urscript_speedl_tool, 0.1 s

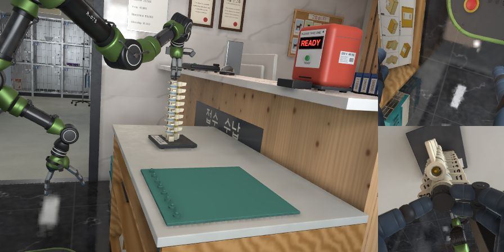R -60 76 1357, 0 100 -2, 19 -2 -98, 18, tips 0 -17 127, 12 18 130, -12 18 131. L -482 570 1211, 22 97 10, -87 24 -42, 126, tips 0 75 145, 12 -74 147, -12 -74 147. Base. Camera 1118, 2 21 98, 100 -9 0

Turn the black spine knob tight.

speedl(in_tool([0.002, -0.004, -0.002, 0.01, -0.01, -0.08]), a=5) # right
rq_move(249) # right
set_thumb([0.000, -0.039, 0.015]) # right
set_index([0.000, 0.038, 0.017]) # right
set_middle([0.000, 0.046, 0.021]) # right
speedl(in_tool([0.000, 0.000, 0.000, 0.00, 0.00, 0.00]), a=5) # left
rq_move(0) # left
set_thumb([0.000, 0.000, 0.000]) # left
set_index([0.000, 0.000, 0.000]) # left
set_middle([0.000, 0.000, 0.000]) # left
set_base([0.000, 0.000, 0.00])
